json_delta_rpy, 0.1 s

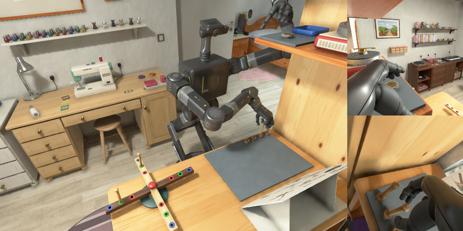R 361 181 108, 0 0 -100, 86 50 0, 33, tips 15 22 124, 24 70 125, 6 71 125, -10 40 66, -21 39 60. L 333 116 679, 14 -74 -65, -88 21 -43, 96, tips 15 12 123, 21 -106 124, 4 -106 125, -13 -107 122, -28 -104 102. Base. Camera 968 -710 848, -75 37 -55, 48 88 -7

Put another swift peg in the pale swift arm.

{"right": {"grip": 0.26, "index": {"index_x": 0.0, "index_y": -1.3, "index_z": 0.0}, "middle": {"middle_x": 0.0, "middle_y": -1.1, "middle_z": 0.0}}}
